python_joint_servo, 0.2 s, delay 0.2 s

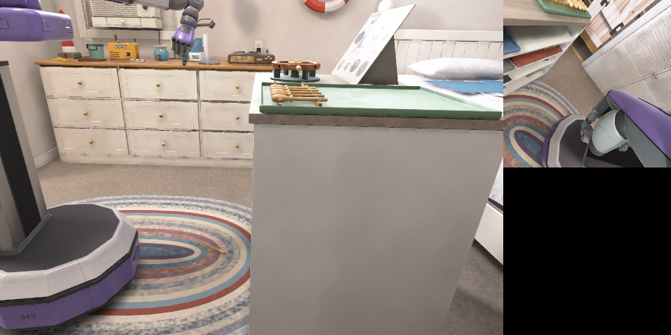R joints -20 82 110 -21 -106 112, 556 126 921, -21 17 -96, -15 -98 -14, 0, tips 13 44 119, 17 54 120, 7 33 70, -7 29 63, -18 29 63. Torso joints 712. Base. Camera 642 -1191 1020, 13 91 -39, 99 -13 2
arm.servo_j([-0.352, 1.438, 0.110, -0.361, -1.855, 1.950])
arm.gripper.move(0.000)
arm.move_thumb(0.013, 0.044, 0.119)
arm.move_index(0.017, 0.054, 0.120)
arm.move_middle(0.007, 0.033, 0.070)
arm.move_ring(-0.007, 0.029, 0.063)
arm.move_little(-0.018, 0.029, 0.063)
torso.move(0.712)
base.move(0.000, 0.000, 0.000)

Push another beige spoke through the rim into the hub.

arm.servo_j([-0.353, 1.447, 0.110, -0.362, -1.862, 1.947])
arm.gripper.move(0.001)
arm.move_thumb(0.015, 0.049, 0.118)
arm.move_index(0.018, 0.050, 0.119)
arm.move_middle(0.007, 0.032, 0.071)
arm.move_ring(-0.008, 0.029, 0.062)
arm.move_little(-0.017, 0.029, 0.064)
torso.move(0.683)
